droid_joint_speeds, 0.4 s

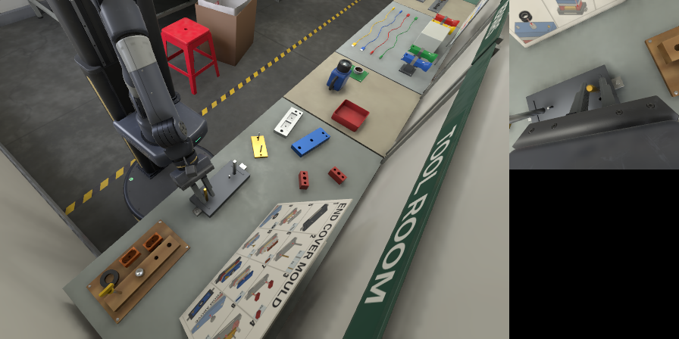R joints 22 12 117 27 19 -39, 452 -125 51, 56 -7 -82, -12 -99 1, 22. Torso joints 356. Base. Camera 711 -314 721, -26 46 -85, 78 62 9

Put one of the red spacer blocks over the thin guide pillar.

[0.05, -0.27, -0.02, -0.24, 0.31, 0.23, 0.80, 0.000, 0.000, 0.000, 0.000]
